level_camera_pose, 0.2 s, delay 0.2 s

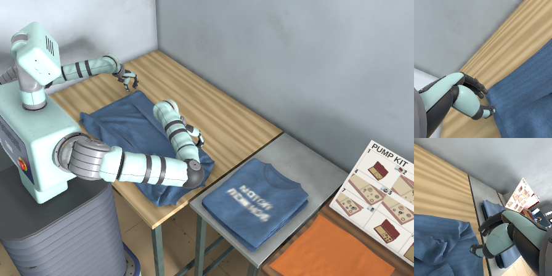R -10 1046 1045, 0 100 0, 100 0 -4, 30, tips 13 18 105, 18 61 105, 4 60 105. L -317 1107 1485, 0 100 0, -67 0 -74, 27, tips 13 -19 105, 18 -59 105, 3 -59 105. Base. Camera 1174, 3 69 72, 100 -5 0
R497762511500600500600500496030t500500500i500500500m500500500 L421777621500600500433500426027t500500500i500500500m500500500 B500500500

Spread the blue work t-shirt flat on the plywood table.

R493768516499600499598501483030t499500500i501500500m500499500 L426778627500600501431500428027m500501500
